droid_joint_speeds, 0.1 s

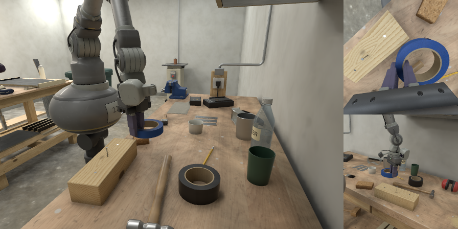R joints 31 41 -5 117 10 22 -19, 379 -246 126, 0 0 -100, 42 91 0, 18. Torso joints 292. Camera 653 -782 388, -26 91 -33, 96 27 -1

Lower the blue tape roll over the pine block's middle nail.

[0.55, -0.02, 0.03, -0.10, -0.09, 0.12, -0.43, 1.00, 0.000]
